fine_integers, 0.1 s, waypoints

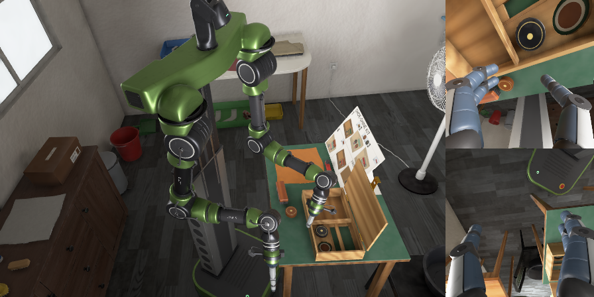R 353 -220 948, 0 0 -100, -50 87 0, 126, tips 0 -75 146, 12 74 147, -12 74 147. L 395 113 897, -13 13 -98, 2 -99 -14, 70, tips 0 44 145, 12 -43 147, -12 -43 147. Base. Camera 617 -753 2151, -45 58 -67, 84 53 -11
35342,-21953,94813,8100,-30346,-30,12610,0,-7488,14558,1151,7367,14673,-1152,7366,14673,39548,11321,89727,-29984,-504,1982,7009,0,4412,14514,1152,-4307,14662,-1151,-4307,14661,0,0,0

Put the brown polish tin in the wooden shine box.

35206,-21882,94878,8196,-30307,-65,12610,0,-7483,14560,1152,7360,14675,-1151,7360,14675,29699,14676,87279,-30823,-464,466,7138,0,4471,14513,1152,-4385,14660,-1152,-4383,14658,33,13,-6
